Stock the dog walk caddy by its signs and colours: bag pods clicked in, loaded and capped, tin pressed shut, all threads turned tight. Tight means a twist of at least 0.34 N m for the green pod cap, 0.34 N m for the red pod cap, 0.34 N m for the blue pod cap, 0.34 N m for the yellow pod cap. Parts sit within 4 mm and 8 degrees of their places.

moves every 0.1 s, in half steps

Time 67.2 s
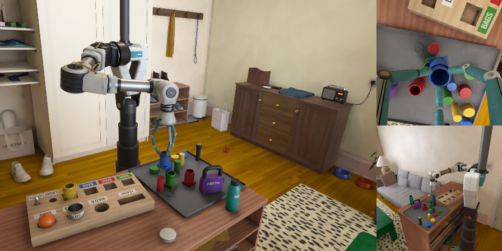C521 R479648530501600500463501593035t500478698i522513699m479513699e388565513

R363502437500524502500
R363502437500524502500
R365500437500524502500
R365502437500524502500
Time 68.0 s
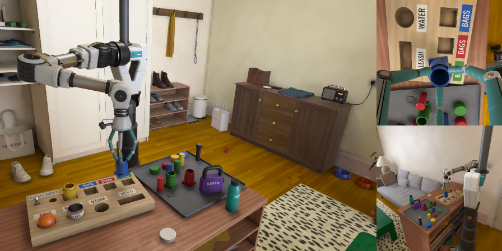C521 R437649510500600500488500599035t500478698i522513699m479513699e345559522

R365516437500524500500
R371526439500522502500
R393542450500520502500
R416554462500516502500
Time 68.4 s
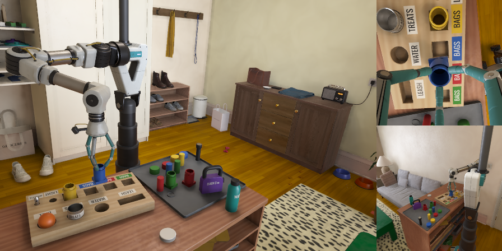C521 R416653499500600500501500600035t500478698i522513699m479513699e331555530

R450552478
R474542490
R490526500
R498512501498500500500
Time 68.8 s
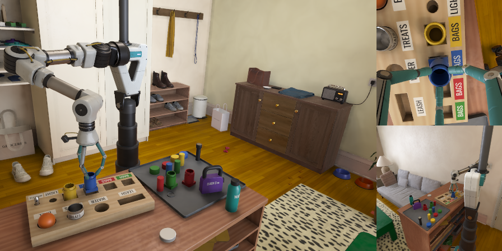C521 R407662495500600500507500600035t500478698i522513699m479513699e329555532

hold
Ri473486490m526485490
hold
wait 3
R501498502502504499500
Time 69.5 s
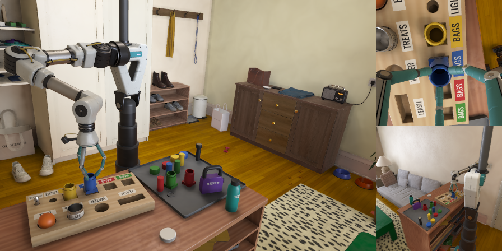C521 R407662495500600500506500600035t500478698i522513699m478513699e329555532

R502500500504508499500
R502504500
R501506502
R500508502
